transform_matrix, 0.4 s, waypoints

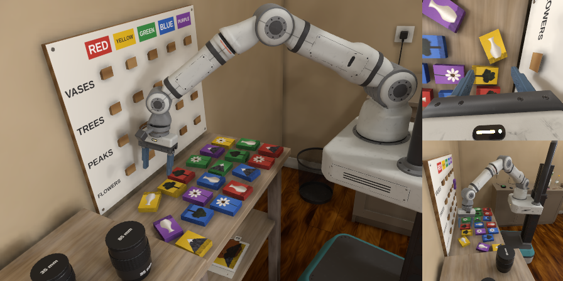R 556 516 877, 10 17 -98, 93 35 15, 72. Camera -200 1028 1436, 62 -63 -47, -74 -66 -9
matrix: -0.367 0.925 0.097 0.556 0.922 0.348 0.168 0.516 0.121 0.151 -0.981 0.877; gripper: 0.072

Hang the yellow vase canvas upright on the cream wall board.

matrix: -0.606 0.794 -0.037 0.556 0.793 0.607 0.053 0.571 0.065 0.002 -0.998 0.826
